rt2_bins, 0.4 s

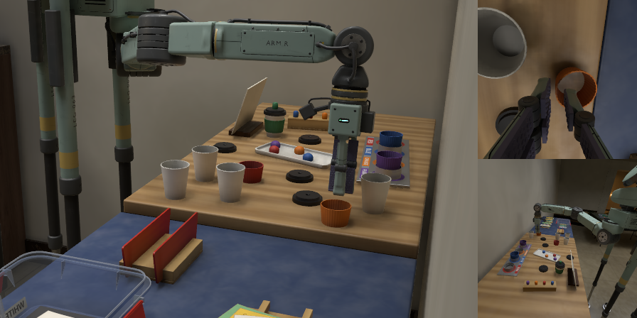R 782 -328 63, 0 -12 -99, 0 -99 12, 15. Base. Camera 917 -1405 445, -28 91 -30, 95 30 3

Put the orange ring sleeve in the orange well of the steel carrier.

0 127 126 120 128 128 128 223 128 128 128
